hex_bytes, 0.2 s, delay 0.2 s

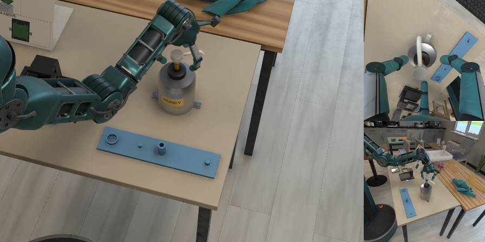R 15 1293 1047, 0 100 0, -30 0 -95, 77, tips 0 -47 152, 41 23 152, -40 23 152. Base. Camera 2275, 1 84 54, 100 -1 0

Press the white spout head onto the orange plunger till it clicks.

8B18D47FF80280373552B800800800800800800800800800800800800
